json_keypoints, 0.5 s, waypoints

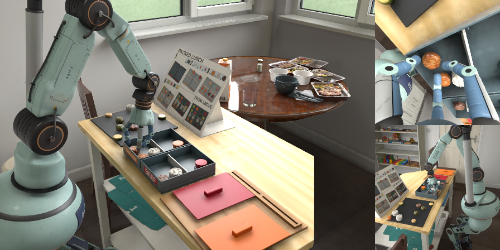R 255 200 52, -17 -8 -98, 81 -58 -9, 40, tips 0 -46 147, 16 9 146, -16 10 147. Base. Camera 196 -1033 752, 18 88 -45, 98 -20 0
{"arm": {"points": [274.9, 210.4, 169.7, 230.7, 218.0, 54.5, 279.2, 182.8, 49.2], "thumb": [0.0, -46.4, 146.9], "index": [16.4, 9.3, 146.4], "middle": [-16.4, 9.6, 146.8]}, "base": [0.0, 0.0, 0.000]}

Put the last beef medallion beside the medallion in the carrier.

{"arm": {"points": [270.2, 280.6, 217.4, 232.8, 293.2, 100.1, 280.7, 256.4, 96.5], "thumb": [0.0, -46.7, 146.9], "index": [16.5, 9.4, 146.3], "middle": [-15.7, 9.6, 146.7]}, "base": [-0.1, -0.1, 0.000]}
